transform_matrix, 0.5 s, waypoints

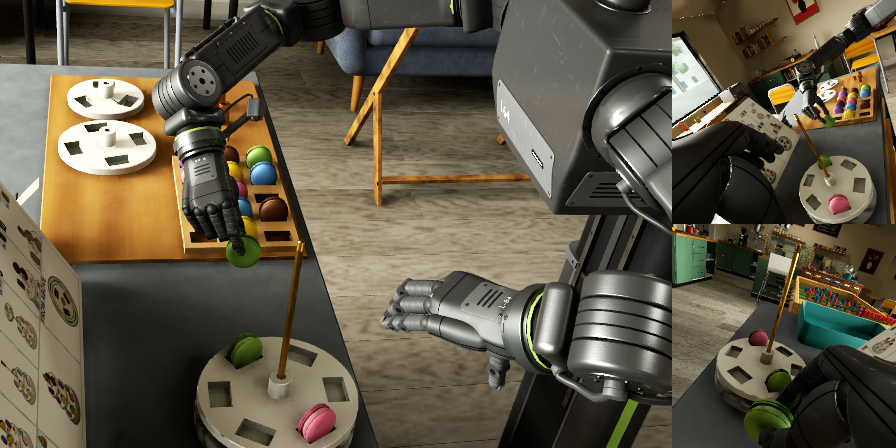R 468 9 128, -41 21 -89, 18 97 15, 12, tips 13 21 105, 13 53 106, 6 37 54, -8 35 49, -18 35 44. L 337 376 298, -3 -36 -93, -66 71 -25, 81, tips 13 10 103, 18 -89 104, 3 -90 105, -11 -90 102, -24 -88 86. Base. Camera 616 906 804, -24 -79 -57, -97 19 14
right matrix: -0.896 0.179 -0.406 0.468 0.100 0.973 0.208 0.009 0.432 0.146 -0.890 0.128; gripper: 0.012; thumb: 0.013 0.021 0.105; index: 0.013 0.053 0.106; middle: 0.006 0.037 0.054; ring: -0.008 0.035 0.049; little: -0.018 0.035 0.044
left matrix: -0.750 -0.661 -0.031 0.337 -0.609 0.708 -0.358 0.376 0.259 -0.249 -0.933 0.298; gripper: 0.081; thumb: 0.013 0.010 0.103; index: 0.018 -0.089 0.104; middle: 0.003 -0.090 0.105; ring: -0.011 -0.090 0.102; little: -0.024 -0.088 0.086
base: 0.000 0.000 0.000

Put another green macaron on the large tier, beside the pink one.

right matrix: -0.763 0.473 -0.441 0.479 0.364 0.878 0.311 0.222 0.534 0.076 -0.842 0.112; gripper: 0.000; thumb: 0.014 0.029 0.103; index: 0.014 0.044 0.104; middle: 0.005 0.038 0.055; ring: -0.008 0.035 0.048; little: -0.018 0.035 0.043
left matrix: -0.750 -0.661 -0.032 0.336 -0.609 0.708 -0.359 0.376 0.259 -0.250 -0.933 0.298
